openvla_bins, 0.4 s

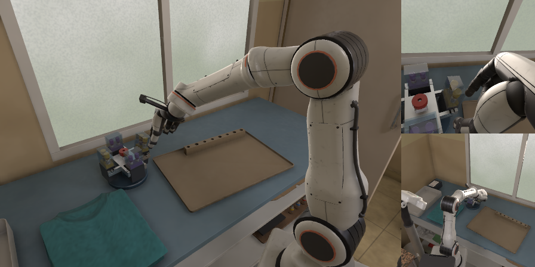R -184 19 982, -42 78 46, -9 -54 83, 29, tips 22 32 177, 22 104 179, 9 62 105, -14 57 94, -30 55 85. Base. Camera 709, 1 -85 -52

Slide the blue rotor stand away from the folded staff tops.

139 167 147 126 135 141 37 128 128 128 128 126 128 128 127 127 128 128 128 129 128 128 128 128 128
